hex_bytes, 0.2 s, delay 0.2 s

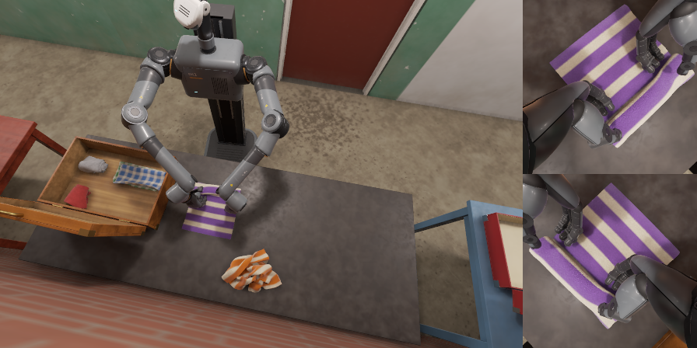R -268 1191 396, 17 66 73, 11 72 -68, 38, tips 17 19 123, 26 74 124, 6 73 124, -15 73 121. L -116 1190 375, 4 67 74, 31 -71 63, 38, tips 17 -20 123, 26 -74 125, 6 -74 124, -15 -73 121. Base. Camera 1999, 2 92 39, 100 -3 0

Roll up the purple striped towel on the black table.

80A7D27B46E97747F09F080080080080080080080080080080080080080B8377A88F577082E9E7800800800800800800800800800800800800800800800
